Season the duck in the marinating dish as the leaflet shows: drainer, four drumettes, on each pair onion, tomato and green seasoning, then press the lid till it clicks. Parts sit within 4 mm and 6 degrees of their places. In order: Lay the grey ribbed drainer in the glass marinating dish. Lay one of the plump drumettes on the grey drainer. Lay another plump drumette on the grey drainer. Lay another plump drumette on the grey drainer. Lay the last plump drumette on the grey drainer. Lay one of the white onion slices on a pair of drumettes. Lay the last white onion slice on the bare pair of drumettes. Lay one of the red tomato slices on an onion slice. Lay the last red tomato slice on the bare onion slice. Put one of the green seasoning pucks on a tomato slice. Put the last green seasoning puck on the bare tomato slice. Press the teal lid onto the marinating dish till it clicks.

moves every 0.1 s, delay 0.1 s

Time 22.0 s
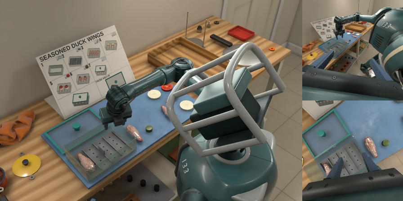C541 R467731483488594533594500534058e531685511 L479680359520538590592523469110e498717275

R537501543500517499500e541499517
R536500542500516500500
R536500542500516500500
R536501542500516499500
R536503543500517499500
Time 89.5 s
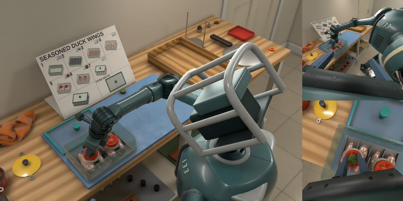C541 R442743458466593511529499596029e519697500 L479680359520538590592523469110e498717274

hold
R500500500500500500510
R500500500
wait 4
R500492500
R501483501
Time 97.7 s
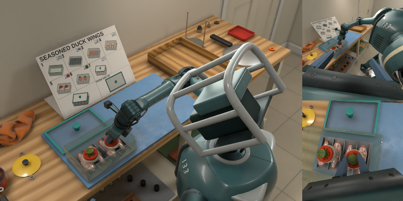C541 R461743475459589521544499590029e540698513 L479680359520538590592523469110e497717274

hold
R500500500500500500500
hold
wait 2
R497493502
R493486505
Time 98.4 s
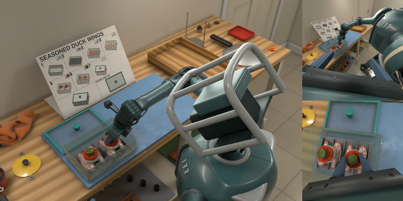C541 R461743475459589521544499590039e540698513 L479680359520538590592523469110e497717274

R485479509
R478476514500499500517
R468477520500498500500
R460483526500497500500
R456492528500497500500
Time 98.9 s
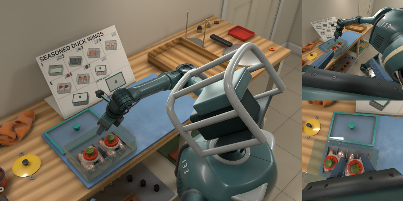C541 R452733481459589520543499590052e536693512 L479680359520538590592524469110e497717274

R455499529500496500500
R457509527500496501500
R459517525500496501500
R467525521
R476527515501498501500
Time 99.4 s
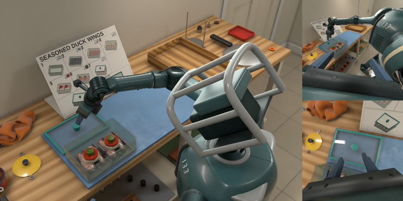C541 R429735495458589517537500593056e525693506 L479680359520538590592524469110e497717274

R488519508
R496508503
hold
hold
R498515502
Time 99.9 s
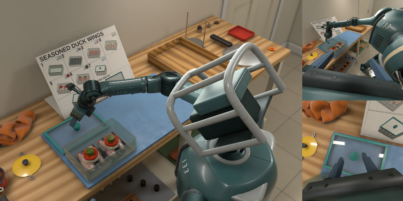C541 R423742499457589517535499593056e521696503 L479680359520538590592524469110e497717274

R495529504500501500500
R494534503
R495526502
R498515501
hold
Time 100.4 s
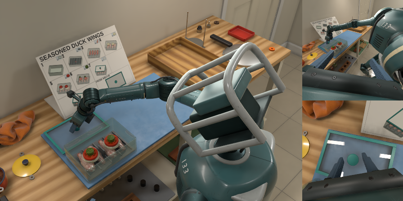C541 R421754501457589517536499593056e519700500 L479680359520538590592523469110e497717274

hold
R500500500500500500470
hold
hold
hold
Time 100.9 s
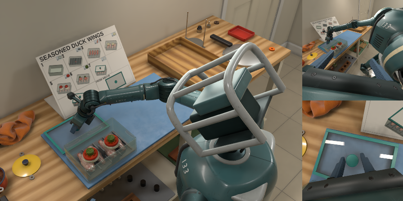C541 R421755501457589517536499593041e519701499 L479680359520538590592523469110e497717274

hold
hold
hold
R500500500500500500492
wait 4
R500483500
R500465500
R500450499
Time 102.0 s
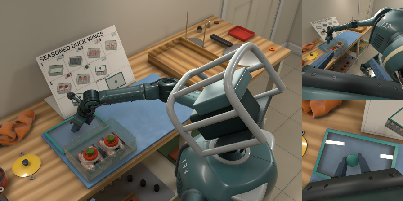C541 R421753501457589517536499593032e519700500 L479680359520538590592523469110e497717274

R502447498
R507446492
R515452484e506477509
R525466473
R532481465
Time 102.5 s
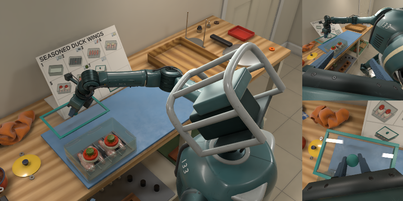C541 R424727497457589517536499593032e520689503 L479680359520538590592523469110e497717275

R536494460
R537500458
R537507459
R536512460
R530519466
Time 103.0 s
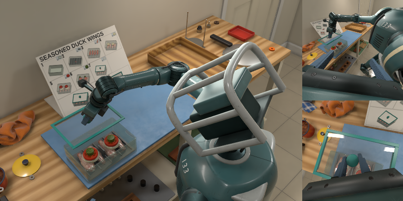C541 R441722478456588518536499593032e527688508 L479680359520538590592523469110e498717275

R522522475
R513516486
R505507494
hold
hold
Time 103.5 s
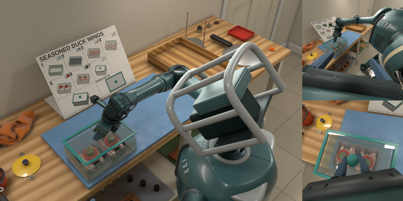C541 R451730467457588517536499593032e529692509 L479680359520538590592523469110e498717275

R500507500
R500513500
R500515501
R500511501
R500505500
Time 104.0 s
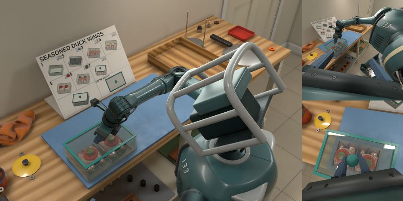C541 R451734467457589517536499593032e529694508 L479680359520538590592523469110e498717275

hold
hold
R500504500
R500507500
R500511500
R500514500
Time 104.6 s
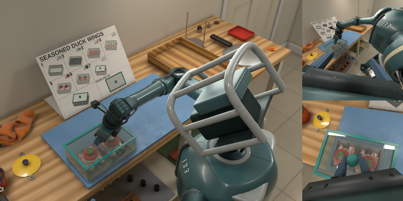C541 R451736467456588517536500593032e529695508 L479680359520538590592524469110e498717275

R500517500
R500518500
hold
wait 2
R500513500
R500509500
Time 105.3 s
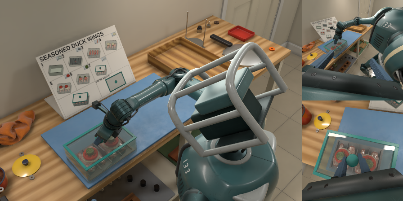C541 R451736467455587518536500593032e530696508 L479680359520538590592524469110e498717275

R500505500
R500501500
R500499500
R500498500
hold
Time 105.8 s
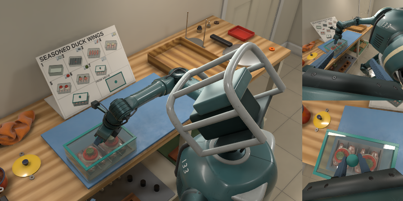C541 R451736467457588517536500593032e529696508 L479680359520538590592523469110e498717274

R500497500
hold
hold
R500498500
R500500500500500500514
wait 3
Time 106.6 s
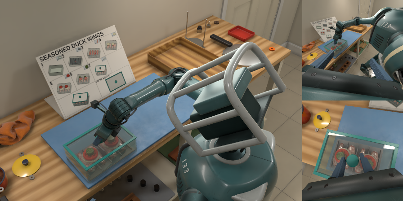C541 R451736467457589517536500593046e529695508 L479680359520538590592523469110e498717275

R501499499500500500530e500496501
R505484498
R510466496
R517455493
R522454491
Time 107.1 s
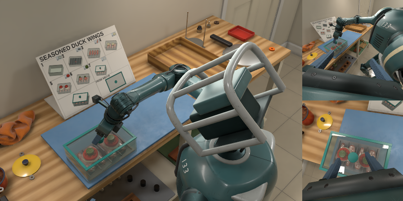C541 R454726466457588517536500593076e529692509 L479680359520538590592523469110e498717275

R523460492
R520467493
R512482496
R504494498
hold
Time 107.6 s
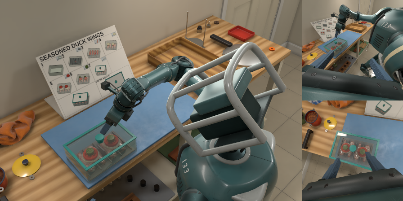C541 R463710462457588517536500593076e530683510 L479680359520538590592524469110e498717275

R500500500
hold
hold
hold
hold
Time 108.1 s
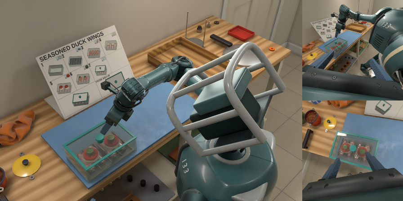C541 R463710462457589517536500593076e530683510 L479680359520538590592523469110e498717275

hold
hold
hold
hold
hold
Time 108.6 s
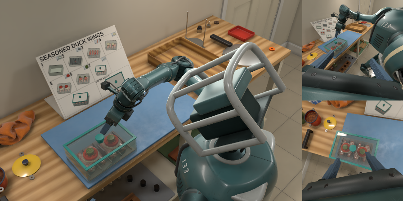C541 R463710462457589517536500593076e530683510 L479680359520538590592523469110e498717275

done
